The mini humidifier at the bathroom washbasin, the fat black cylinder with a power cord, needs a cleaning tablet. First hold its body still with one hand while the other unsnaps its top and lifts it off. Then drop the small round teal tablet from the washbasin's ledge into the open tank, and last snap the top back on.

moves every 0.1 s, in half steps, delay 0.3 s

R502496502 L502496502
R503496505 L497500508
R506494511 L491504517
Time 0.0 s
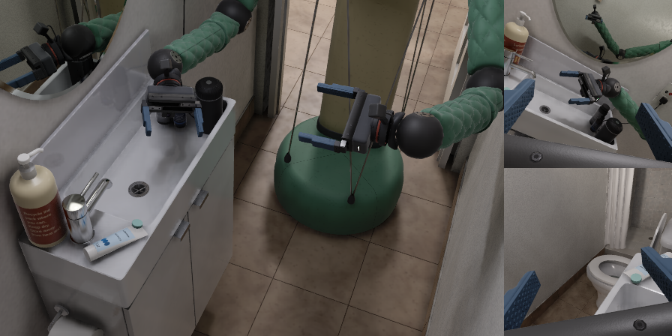C546 R462748517519512403404480479110e492778685 L533704491408509537533471590110e656745563

R512490522498502500500 L478514535500500502500
R519486534498504500500 L462522555501498504496
R527480547498504500500 L447530572
R531476558498506502500 L442530580
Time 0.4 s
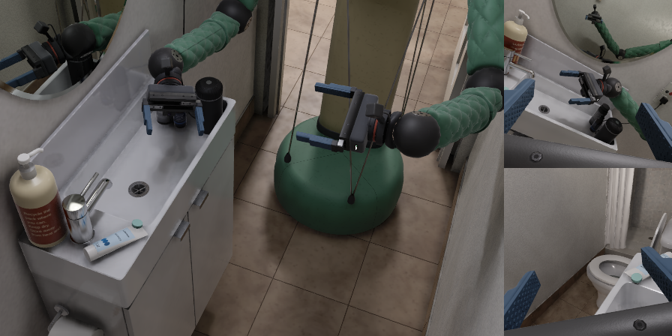C546 R463748519519513403404480479110e493778686 L532705492408509537533471590110e656746564

R531474566498508500500 L437530583498498500500e467532537
R535474571498508500497 L435528584498496498497e467532537
R533474570498506500500 L435524584499496496500e473526530
R531478570498508498496 L435524584497496493500e474520524
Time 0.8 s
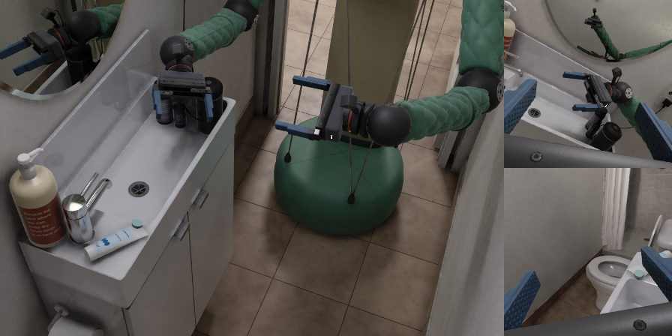C546 R468744529515511402404479483110e498781694 L520711507407508536533471590106e654753571

R529480570498508498500 L437524585495496491500e476514520
R528482574500508498500 L439524587496496487496e479510517
R524484577500508498500 L441526587495494483500e480508511
R522490577501508496500 L443528586493492481500e481504507
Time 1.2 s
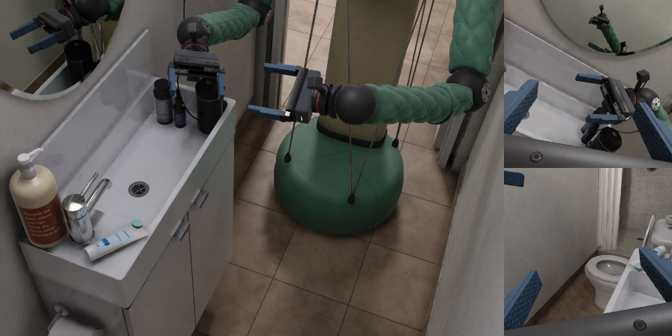C546 R474740544509510401403480489106e509785705 L506717525406512533529472592103e649759579

R517498578503510494500 L447532586491492478500e479502503
R515506578503508494497 L451536587490492474496e478498500
R512516575503508494500 L459540584489490470500e474496498
R506524576503508492496 L464542583487490467500e468494499
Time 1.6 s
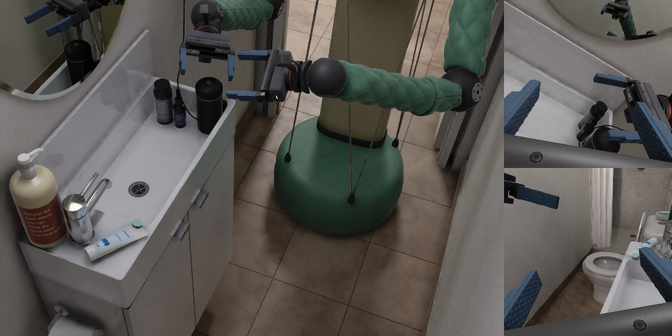C546 R479738560503511401402483495106e520787718 L493724543407525528521473594099e646761582

R502532571505506493500 L471544574488490465500
R499540567505504493500 L478546569488488465497
R498548562506504491500 L485550564488488465500
R496552560504502490500 L492548560488490465500
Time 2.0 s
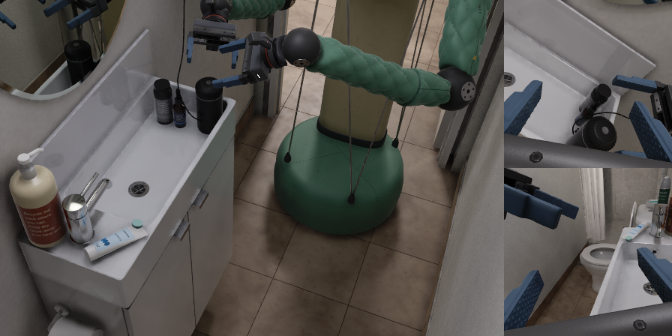C546 R480742576498514401401488500102e532786733 L484733561413546518509478597095e641761583

R495554554503502492500 L499546553488490465500
R492558549505502493500 L504550549486490465500
R493554541505500493500e490482549 L505548543487490467500
R494546534503500494497e485484542 L508542540489492470497
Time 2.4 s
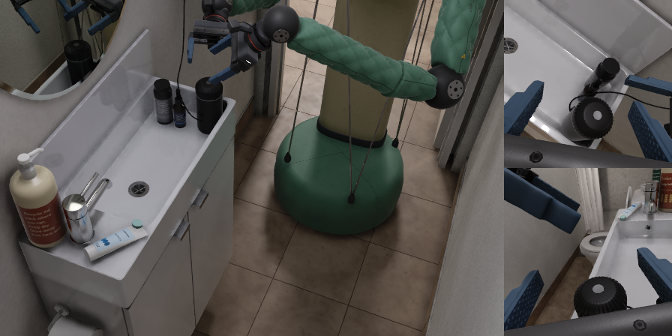C546 R479753590497517402400494502102e537782748 L480744574427568506496486599092e634760583

R496532524501500496500 L507532530492494476497
R500518514503500496497 L507520519494496485497
R501508508 L507510509497498493500
R504500503500500500500
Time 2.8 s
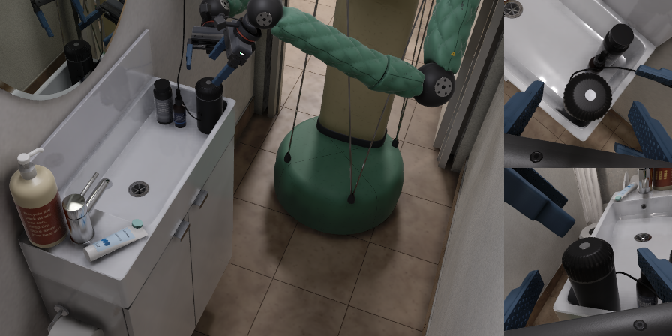C546 R477764598497520402400499503100e536778760 L481754583445583495487497599091e627759582

hold
L502496502
hold
hold
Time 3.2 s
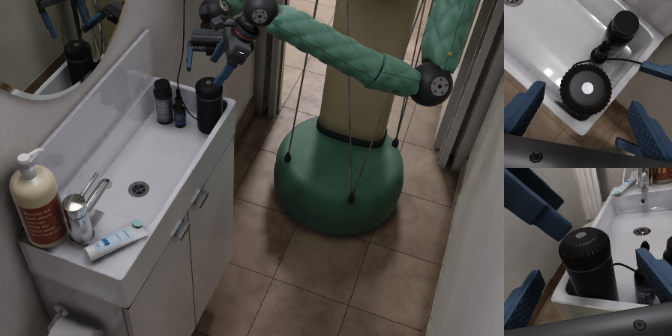C546 R477766599498521402400500503099e536777763 L482756584449585492485500599089e626759583

hold
hold
hold
hold
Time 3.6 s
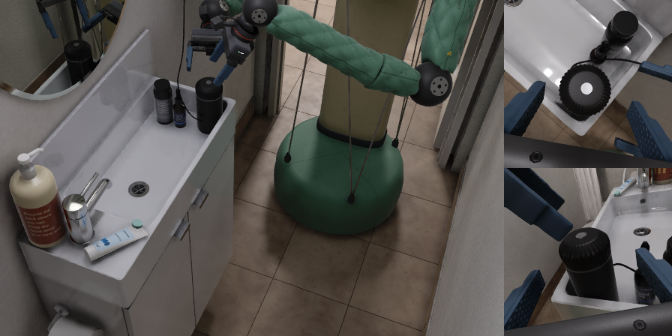C546 R477766599498521402400500503099e536777763 L481756585449585493485500599089e625759583

R504494503 L506494503
R506494503
hold
hold
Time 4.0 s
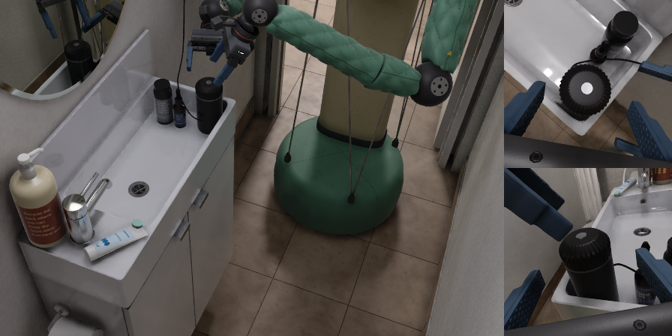C546 R477766599498521402400500503099e536777763 L482756585449585493485500599089e625759583

hold
R501506492
R503518482500500500497
R505534468
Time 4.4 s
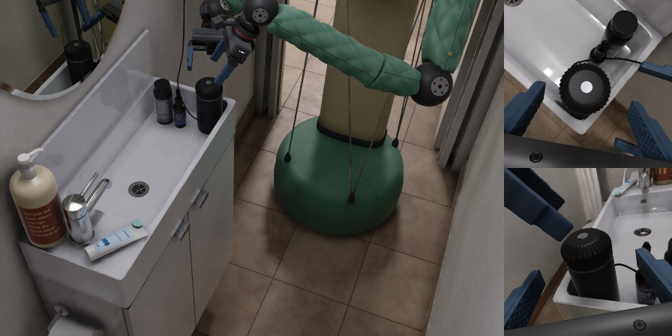C546 R477766599498521402400500503099e536777763 L482756585449585493485500599089e626759583

R505544456
R505546448
R503540448 L502498500
R504528454 L500508500
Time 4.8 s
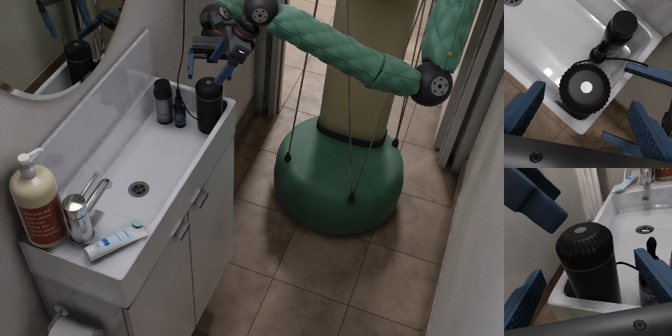C546 R478771594498521402400500502096e536778760 L482756585449585493485500599089e625759583

R503518460 L496522499e494506509
R502508474 L490538496500500498500e496510513
R503504484500500502460 L487550496
R503500494500500502460 L486552498
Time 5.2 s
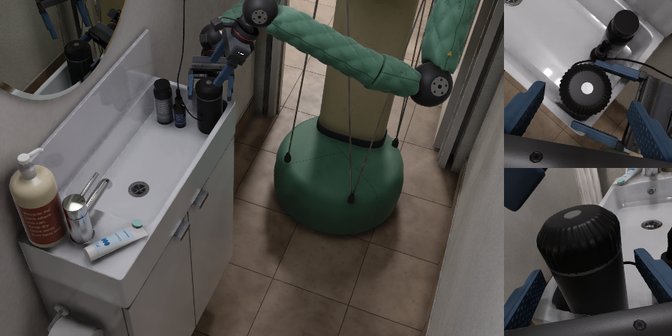C546 R478779583498521402400500502096e535781750 L481758584449585493485500599089e625759583

R502498498500500500460 L490544498
R502496500500500500460 L494530497
R502496500500500500460 L498516500
R502496500500500500490
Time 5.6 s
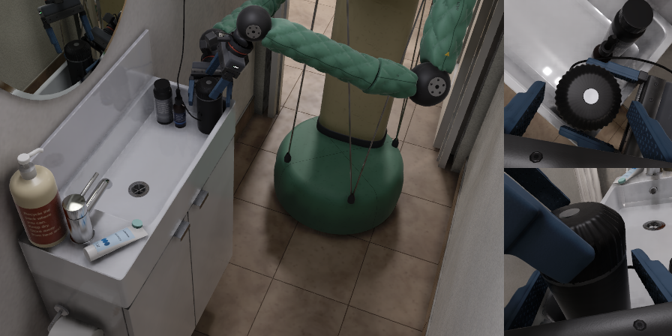C546 R478781580498521402400500502080e535783747 L478768584450586493486500599089e625761586

R502496500500500500490 L502500502
R502496502500500500490 L502498500498500500460
L504498501500500500460
L504496503500500500460
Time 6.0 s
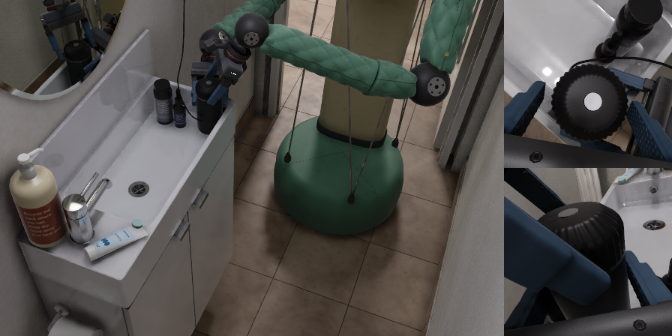C546 R478781580498521402400500502072e535783746 L477772583449586493485500599089e625762587

R504496501 L504496503500500500460
L502496498500500500460
L502496498500500502490
L502496500498500502490
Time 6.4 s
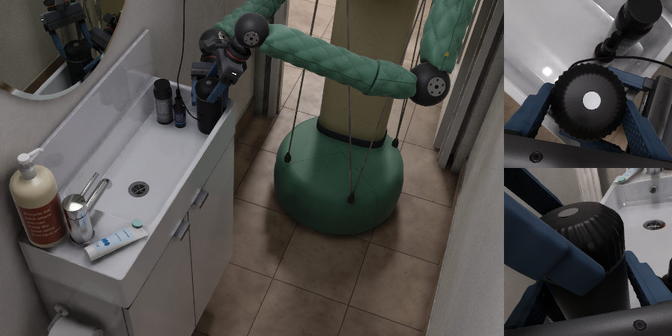C546 R478781580498521402400500502072e535783746 L477772584450586493486500599071e625762587

L502496500498498500490
hold
hold
L502496500500500502500
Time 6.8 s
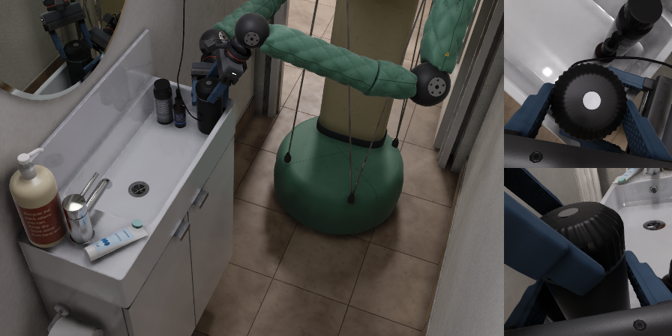C546 R478781580498521402400500503072e535783746 L477772583449586493486500599071e626762587

hold
hold
hold
L502492500
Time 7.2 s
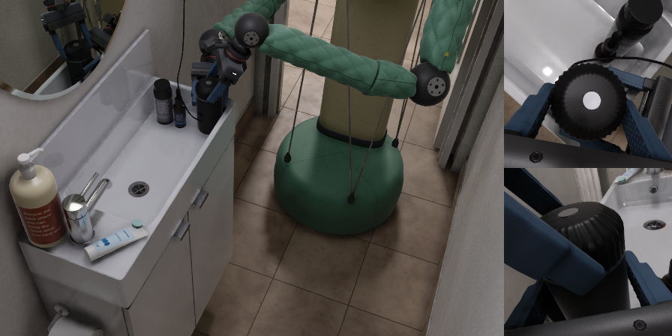C546 R478781580498521402400500502072e535783746 L477772583449586493485500599071e625762587

L502488500
L502480500
L502470500
L502460500
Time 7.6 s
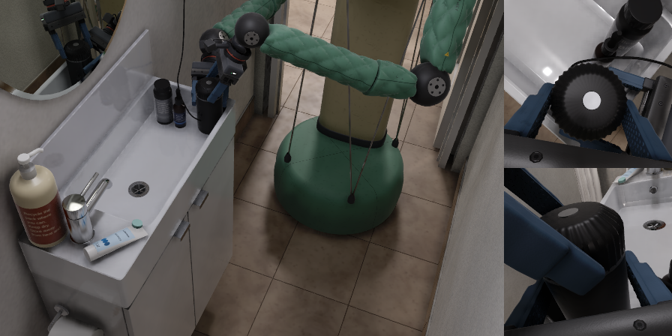C546 R478780580498521402400500502072e535783746 L477772583449586493485500599071e626762587

L502458500
L502464500
L504476503e488496500
L502486502
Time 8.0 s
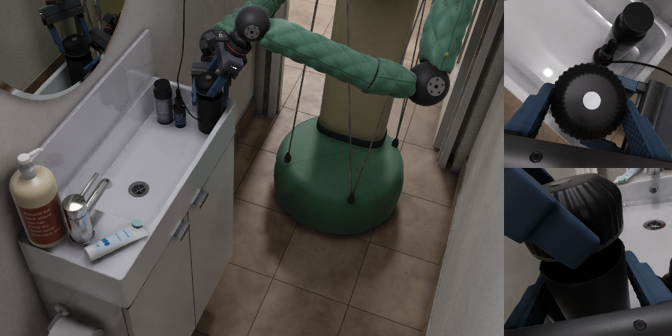C546 R478781580498521402400500502072e535783746 L477766583449586492485500599071e624760585

hold
hold
hold
R502496500500500500523 L513496492500498498500
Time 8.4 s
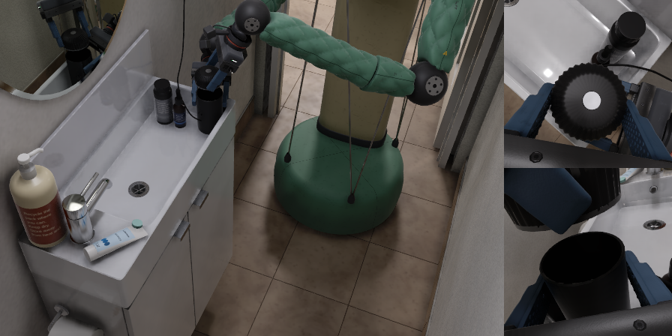C546 R478781580498521402400500502072e535783746 L477762583449586492485500599071e623759584

L525496482500496498500
L542496468501492496500
L554498456501490496500
L564498448501488494500
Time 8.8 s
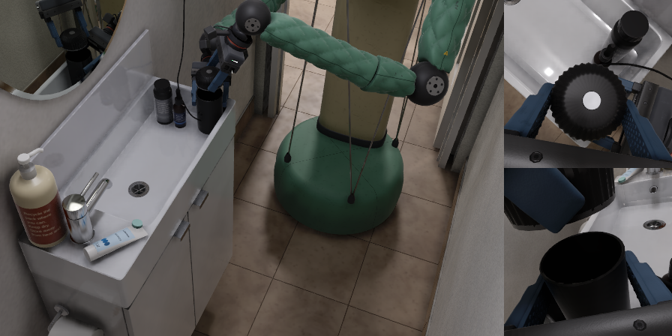C546 R478781580498521402400500502072e535783746 L479762582450586492484500599071e623759584

R502496502 L566498444501488494500e545498487
R502486500504500503500 L566498446501488494500
R502474500508502503500 L564498448501488494500
R502452498516502503500 L564496446501488494500
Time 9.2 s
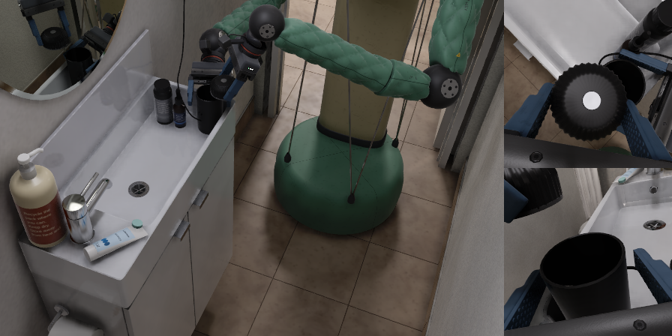C546 R478781580498521402400500502095e535783746 L490762572454588489477500597071e631759581

R501436496522502504500 L559498449501488494500
R496430487525502506500e501518423 L547498463501492496500
R490434474529504507495e479518407 L530498479501494496500
R480448450530504505500e461518384 L516496489
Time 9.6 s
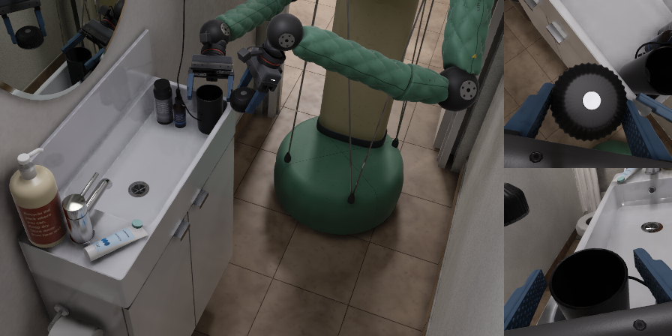C546 R478774580496529404400498503095e539784742 L503762561458590486468500595071e642758578

R473468431526504504490e457512367 L505496497
R468484413524502504500e486508343
R469492408521502506495e488498344
R470496402521502506500e467490359
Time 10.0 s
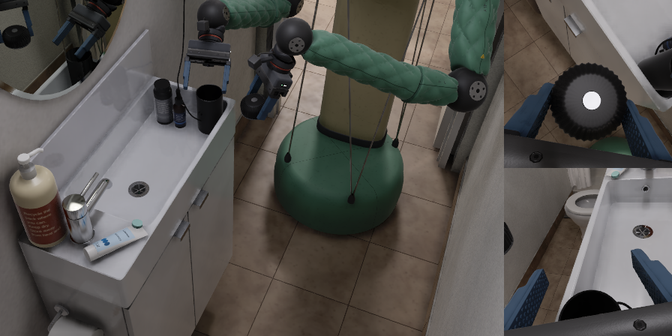C546 R474762572493547412400493505085e536787724 L508762556461591485465501594071e646757576

R469496406521502506495e446482375
R467496407520502503500e443476383
R465498405520502503495e444470385
R465500407517502505500e474466376
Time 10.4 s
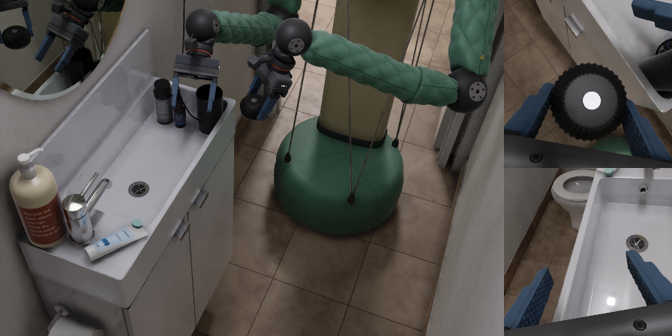C546 R467762551490560421401489505075e531788694 L508762556461591485465501594071e646757576

R467500407517502505494e497460372
R471500404516502503500e486456380
R470502404514502502495e465452395
R465506407513502504500e455450407
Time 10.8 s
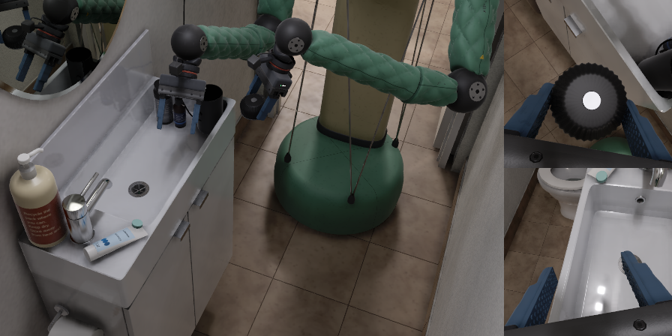C546 R459762531487570430401486504064e522782670 L508762556461591485465501594071e646757576

R465504407513502504494e455444407
R467506405512502504500e457438408
R467508405510502502494e458434410
R469508408508502501500e460430412
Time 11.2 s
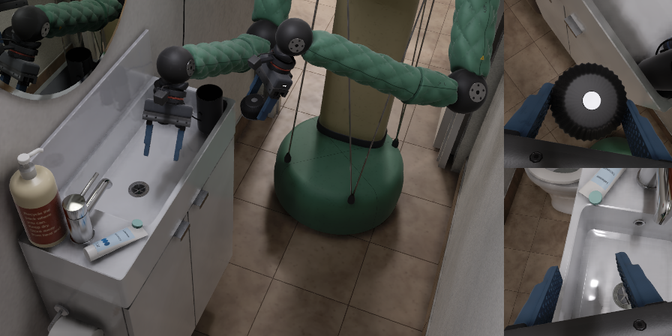C546 R452764510485577438401483504053e517773649 L508762556461591485465501594071e646757576

R470506412508500503500e462426414
R478504436506500503500e470438434
R487500459504500501500e477454454
R497500483
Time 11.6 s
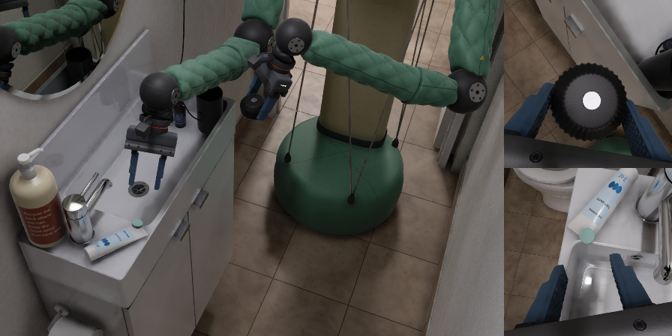C546 R445766490483582445402482503047e509760631 L508762556461591485465501594071e647757576

R501496496500500500497
R502496502500500502497
hold
hold
